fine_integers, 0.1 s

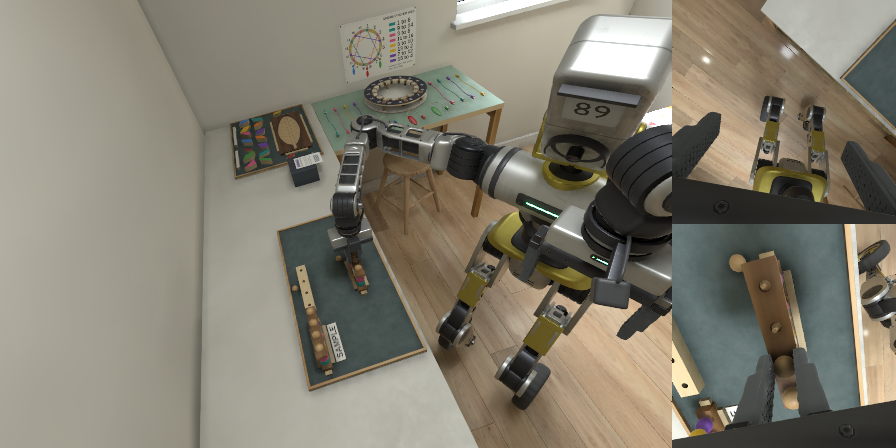R 365 -350 121, 1 0 -100, -89 45 0, 18. L 381 131 467, 0 0 -100, 0 -100 0, 110. Base. Camera 719 132 891, -38 -58 -72, -73 66 -15
36523,-34997,12113,-16380,26722,-13,1844,38085,13089,46660,31400,4,29,11000,0,0,0

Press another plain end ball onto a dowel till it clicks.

36435,-35020,11813,-16411,26784,48,931,38180,13012,46655,31408,5,13,11000,-18,2,-1
